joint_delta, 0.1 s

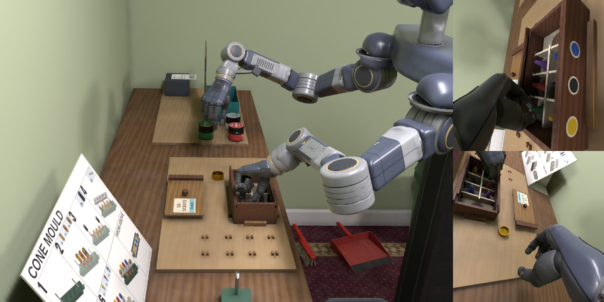R joints 54 68 -57 74 87 -89 -48, 541 -289 147, 0 1 -100, 50 87 0, 15, tips 15 25 125, 15 68 126, 6 44 74, -10 40 66, -22 39 59. L joints 34 79 -106 112 29 -63 41, 476 56 58, 33 26 -91, -68 73 -3, 0, tips 14 -35 125, 16 -56 126, 7 -44 66, -10 -41 59, -22 -41 53. Torso joints 511. Base. Camera 602 1225 755, -5 -91 -42, -100 4 4

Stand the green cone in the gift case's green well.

R500500500500500500500501t500500500i500500500m500500500l500500500 L500499499499499501500505t500503499i499495500m500500500r500500500l500500500 B500500500
